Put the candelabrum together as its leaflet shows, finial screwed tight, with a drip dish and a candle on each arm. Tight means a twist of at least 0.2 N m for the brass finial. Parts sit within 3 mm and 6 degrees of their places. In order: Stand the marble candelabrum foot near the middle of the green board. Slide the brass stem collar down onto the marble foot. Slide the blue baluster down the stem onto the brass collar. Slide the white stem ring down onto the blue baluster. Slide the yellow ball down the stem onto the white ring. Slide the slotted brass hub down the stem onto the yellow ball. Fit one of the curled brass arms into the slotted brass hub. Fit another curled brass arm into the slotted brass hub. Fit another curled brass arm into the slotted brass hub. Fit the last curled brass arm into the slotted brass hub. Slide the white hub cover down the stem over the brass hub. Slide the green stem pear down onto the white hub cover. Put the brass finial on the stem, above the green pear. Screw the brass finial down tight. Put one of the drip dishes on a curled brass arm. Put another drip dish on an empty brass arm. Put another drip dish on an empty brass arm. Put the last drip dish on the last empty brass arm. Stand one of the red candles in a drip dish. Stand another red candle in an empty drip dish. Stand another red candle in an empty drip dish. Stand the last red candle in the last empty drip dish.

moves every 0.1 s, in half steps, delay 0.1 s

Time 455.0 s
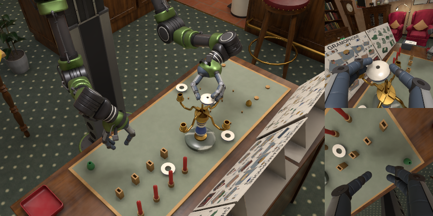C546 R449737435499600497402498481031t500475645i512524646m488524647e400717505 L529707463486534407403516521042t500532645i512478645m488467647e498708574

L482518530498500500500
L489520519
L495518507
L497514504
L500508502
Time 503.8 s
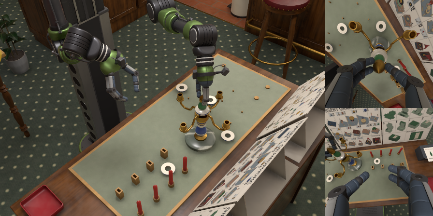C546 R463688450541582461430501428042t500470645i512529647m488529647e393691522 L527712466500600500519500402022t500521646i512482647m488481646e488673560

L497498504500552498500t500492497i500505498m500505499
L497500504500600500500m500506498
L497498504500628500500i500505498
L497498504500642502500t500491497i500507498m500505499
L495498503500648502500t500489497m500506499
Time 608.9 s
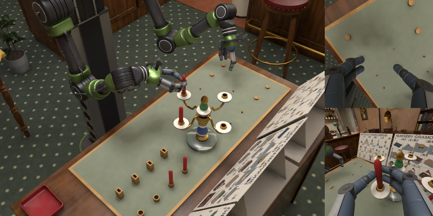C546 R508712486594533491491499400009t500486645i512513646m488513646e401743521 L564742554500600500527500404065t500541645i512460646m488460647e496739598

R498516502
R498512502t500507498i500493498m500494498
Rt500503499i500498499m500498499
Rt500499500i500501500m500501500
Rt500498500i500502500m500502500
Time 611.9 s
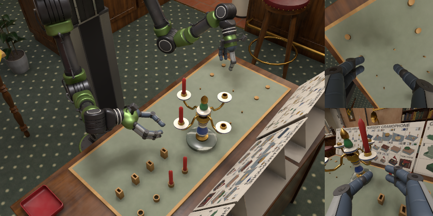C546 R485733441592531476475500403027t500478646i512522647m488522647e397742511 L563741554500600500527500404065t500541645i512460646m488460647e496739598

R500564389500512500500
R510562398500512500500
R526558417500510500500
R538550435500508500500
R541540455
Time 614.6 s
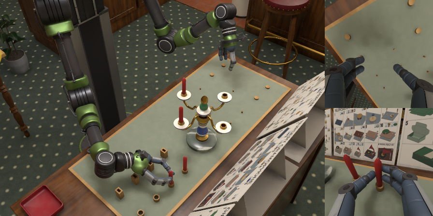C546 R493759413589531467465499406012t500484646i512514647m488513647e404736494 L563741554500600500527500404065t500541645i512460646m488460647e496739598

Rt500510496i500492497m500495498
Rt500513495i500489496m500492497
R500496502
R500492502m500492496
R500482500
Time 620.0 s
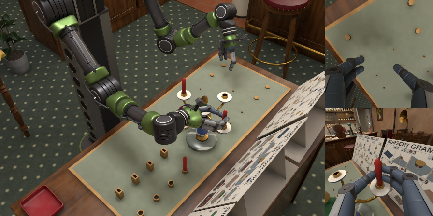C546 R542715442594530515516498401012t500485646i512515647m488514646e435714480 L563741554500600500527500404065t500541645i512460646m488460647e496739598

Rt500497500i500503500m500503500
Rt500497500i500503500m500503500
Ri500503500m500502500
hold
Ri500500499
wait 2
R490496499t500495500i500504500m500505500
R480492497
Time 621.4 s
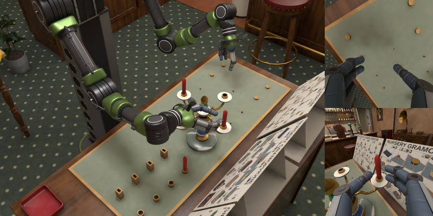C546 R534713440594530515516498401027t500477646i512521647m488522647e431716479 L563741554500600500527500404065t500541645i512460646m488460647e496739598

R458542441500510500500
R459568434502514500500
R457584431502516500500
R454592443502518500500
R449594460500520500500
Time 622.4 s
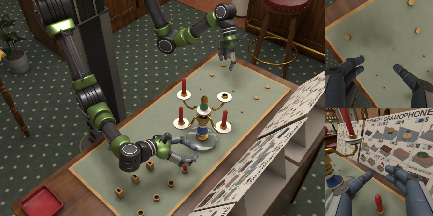C546 R513745426595531495495500400027t500477646i512521647m488522647e415728486 L563741554500600500527500404065t500541645i512460646m488460647e496739598

R458544510500508500500
R473528506
R483518506502504500500
R489508505
hold
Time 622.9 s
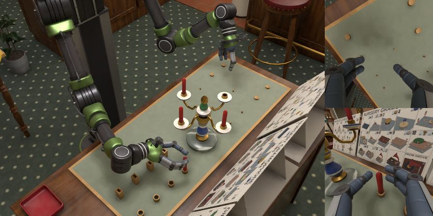C546 R507751427595531491491500400027t500477646i512521647m488522647e411732491 L563742554500600500527500404065t500541645i512460646m488460647e496739598

hold
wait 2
R498504500
R498510500
R498520500
R498528500
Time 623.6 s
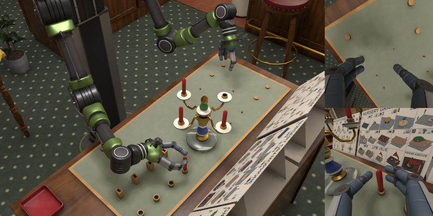C546 R507753427595531491491501400027t500477646i512521647m488522647e411732490 L563741554500600500527500404065t500541645i512460646m488460647e496739598

R498532500
R498530500t500505500i500496500m500496500
R498522500t500506500i500495500m500495500
R498514502t500506500i500495500
Rt500506500i500495500m500495500
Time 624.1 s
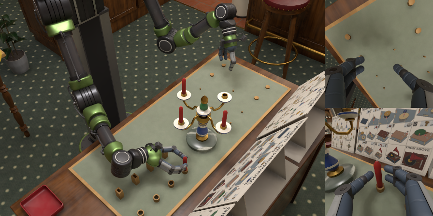C546 R507758427595531491491500400019t500482646i512518647m488518647e411732490 L563741554500600500527500404065t500541645i512460646m488460647e496739598

Rt500506500i500495500m500495500
Rt500506500i500495500m500495500
Rt500501500i500499500m500495500
Rt500504499i500497499m500499500
Rt500508496i500494497m500496498
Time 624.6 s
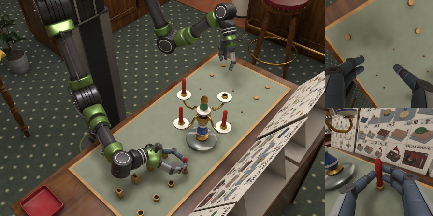C546 R507759427595531491491500400011t500486647i512515647m488514647e411732490 L563741554500600500527500404065t500541645i512460646m488460647e496739598

Rt500512495i500491497m500494497
Rt500513494i500490496m500492496
R498496500t500511495
R498492500m500492497
R498482500
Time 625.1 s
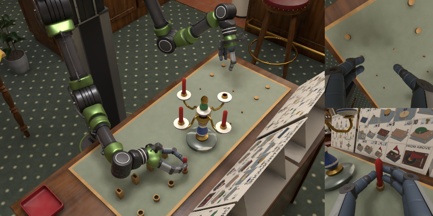C546 R507759427595531491491501400009t500488645i512515647m488513646e411732490 L563742554500600500527500404065t500541645i512460646m488460647e496739598

R498466502
R493456505
R484448512
R470442524498498498500
R454430540501496496500
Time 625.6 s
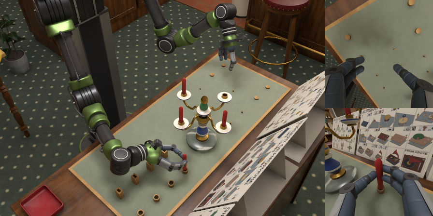C546 R506752428595531491490500400009t500488645i512515647m488513646e409733492 L563741554500600500527500404065t500541645i512460646m488460647e496739598

R440422556501496494500
R430414569501496494500
R430410581501496494500
R441406591501496494500
R464404598501496492500
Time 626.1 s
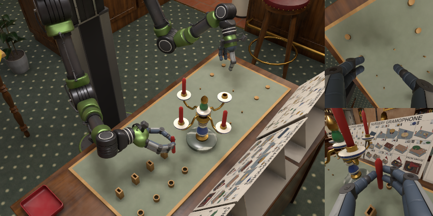C546 R493735440596528493492501400009t500488645i512515647m488513646e401739504 L563741554500600500527500404065t500541645i512460646m488460647e496739598

R494402600501498492500
R524402598501502494500
R551404594501504496500
R571408587501508496500
R584412581501510496500
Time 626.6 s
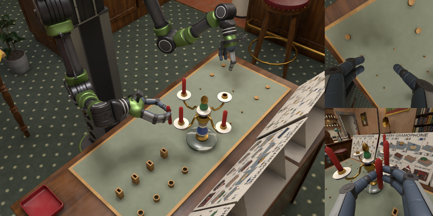C546 R496716459596525492491501400009t500488645i512515647m488513646e401742512 L563741554500600500528500404065t500541645i512460646m488460647e496739598

R593416572500514498500
R602424565500520500500
R611436560502526502500
R619454555502532502500
R624476550499538504500
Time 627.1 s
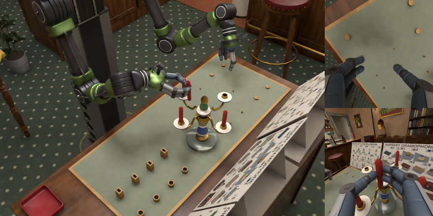C546 R516701473594526479478502402009t500488645i512515647m488513646e411740512 L564741554500600500527500404065t500541645i512460646m488460647e496739598

R627500546499542504500
R617516541499542506500
R604526535499540504500
R583526528499534504500
R561524523500526502500
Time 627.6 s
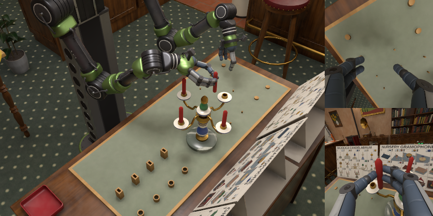C546 R541702480584530454452501412009t500488645i512515647m488514646e423737518 L564742554500600500527500404065t500541645i512460646m488460647e496739598

R542518516500518502500
R525514510500512502500
R514508504
R506504501500504500500
hold
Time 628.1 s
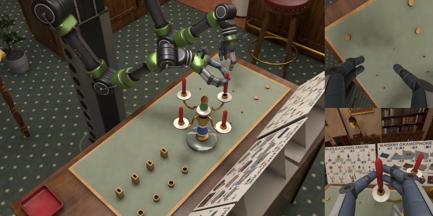C546 R548705483578531445443500418009t500488645i512515647m488514646e426736520 L564742554500600500527500404065t500541645i512460646m488460647e496739598

hold
hold
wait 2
Rt500510497i500489496m500491497
hold
hold
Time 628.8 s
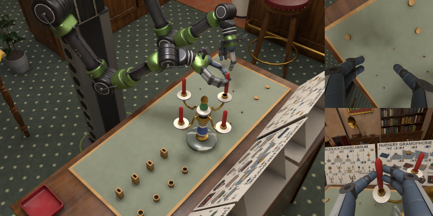C546 R549705483578531445442500418009t500488646i512514647m488513646e426736520 L564742554500600500527500404065t500541645i512460646m488460647e496739598

hold
hold
R494498499
hold
hold
hold
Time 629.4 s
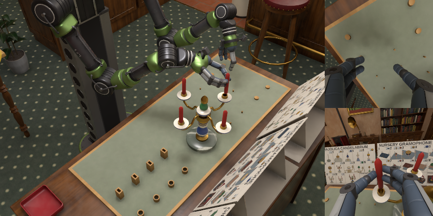C546 R548706483578531445442500418009t500488646i512514647m488513646e426736520 L564742554500600500527500404065t500541645i512460646m488460647e496739598

hold
R496502501500500502500
R493508503
R493514505
R493518503
R496518501
R496518499
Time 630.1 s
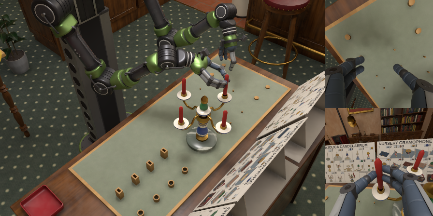C546 R548708483577531445442500418009t500488646i512514647m488513646e424737521 L564742554500600500527500404065t500541645i512460646m488460647e496739598

R496514499
R496512499
hold
hold
hold
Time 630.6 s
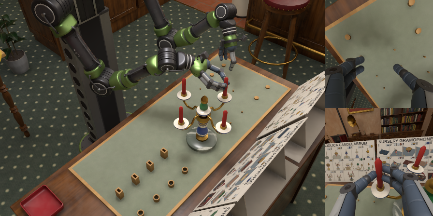C546 R548711483577531445442500418009t500487646i512514647m488513646e423737521 L564742554500600500527500404065t500541645i512460646m488460647e496739598

hold
R498502502
R498508502
R498514502
R496518499
R496516499
R496512499t500508496i500492497m500495498
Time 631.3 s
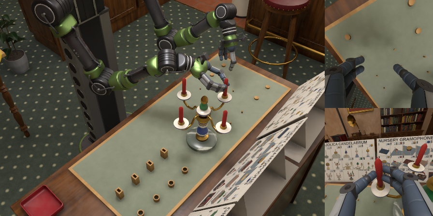C546 R548713483577531445442500418009t500487646i512514647m488513646e422738522 L564742554500600500527500404065t500541645i512460646m488460647e496739598

R496508499t500503499i500497499m500498499
Rt500499500i500501500m500501500
Rt500498500i500502500m500502500
Rt500497500i500503500m500503500
Rt500496500i500504500m500504500
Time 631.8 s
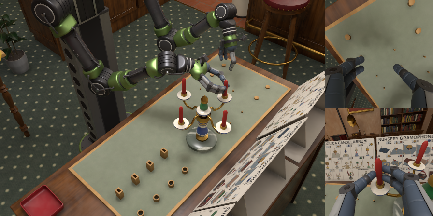C546 R548715483577531445442500418013t500485646i512516647m488514646e421738522 L564742554500600500527500404065t500541645i512460646m488460647e496739598

Rm500502500
Rt500497500i500500499m500501500
Rt500499499
Ri500499500
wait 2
R491496505t500496500i500503500m500505500
R482492510
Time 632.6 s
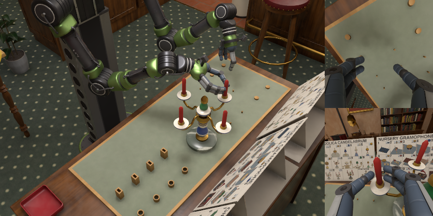C546 R548715483577531445442500418019t500481645i512518647m488517646e421738522 L564742554500600500527500404065t500541645i512460646m488460647e496739598

R469486520i500503500m500504500
R460478525t500496500i500504500m500504500
R453468522502498502500t500489500i500511500m500511500
R450458509503498505500t500484500i500517500m500516500
R447448488507498507500i500514500
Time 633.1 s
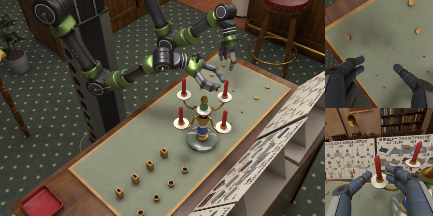C546 R541711487577532445443500418039t500471646i512527647m488527647e418740523 L564742554500600500527500404065t500541645i512460646m488460647e496739598

R444444470510498512500
R430452454510498512500
R417466444510498512500
R402482436510498512500
R391494430510500512500
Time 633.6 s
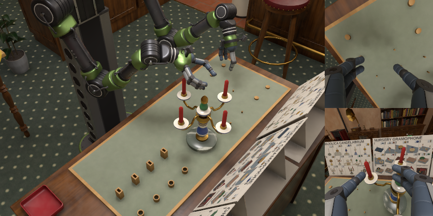C546 R528702480576541449444501417059t500461645i512538647m488537646e418739518 L564742554500600500527500404065t500541645i512460646m488460647e496739598

R385506427510502512500
R383518427511504510500
R385526429509504509500
R385534429509506509500
R387538431507506509500
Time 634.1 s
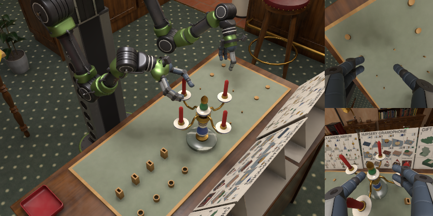C546 R505705465572550452443503418059t500461645i512538647m488537646e408741515 L564742554500600500527500404065t500541645i512460646m488460647e496739598

R387544431509508509500
R388546432509510509500
R390548434509512509500
R390550436507514509500
R390550438507514509500
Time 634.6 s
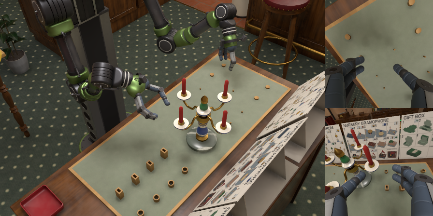C546 R482715451566557451438504422059t500461645i512538647m488537646e398743517 L563741554500600500527500404065t500541645i512460646m488460647e496739598

R387552442509516509500
R387552444510518512500
R384552449510522514500
R383552455512526514500
R380552465514530516500
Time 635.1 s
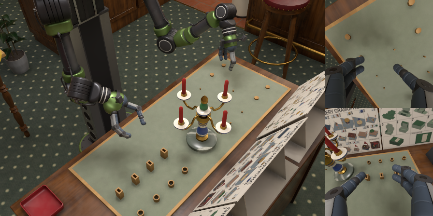C546 R459726439555565447429504430059t500461645i512538647m488537646e392744520 L563741554500600500527500404065t500541645i512460646m488460647e496739598

R380552475516532516500
R381548487516534516500
R387546498516536516500
R400540506516534516500
R416532510514530514500
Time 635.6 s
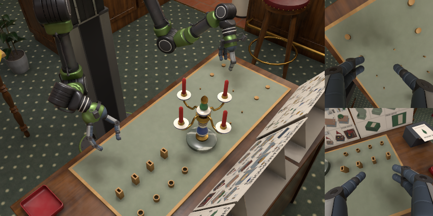C546 R435736435536575445414503448059t500461645i512538647m488538646e389745527 L563741554500600500527500404065t500541645i512460646m488460647e496739598

R434524509512524512500
R451518507509518507500
R469512506507512505500
R479508505
R489504505502504502500
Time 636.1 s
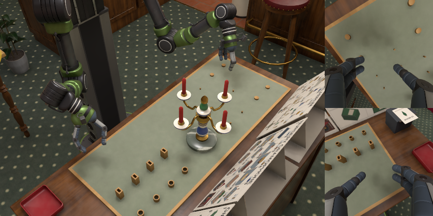C546 R423741436523581447408501461059t500461645i512538647m488538646e388745530 L563741554500600500527500404065t500541645i512460646m488460647e496739598

R493500503
hold
hold
hold
hold
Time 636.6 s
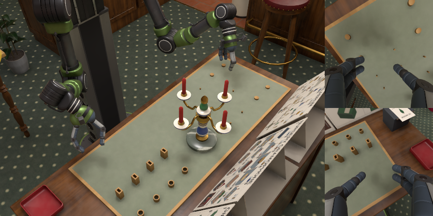C546 R422741437522582447407500462059t500461645i512538647m488538646e388745530 L563741554500600500527500404065t500541645i512460646m488460647e496739598

hold
R500500502
hold
hold
R500500502
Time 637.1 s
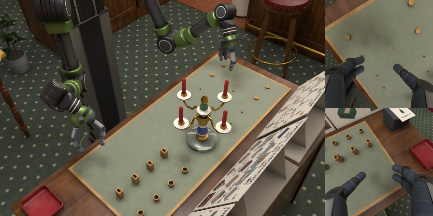C546 R422741437522582447407500462059t500461645i512538647m488538646e388745531 L563741554500600500527500404065t500541645i512460646m488460647e496739598

done
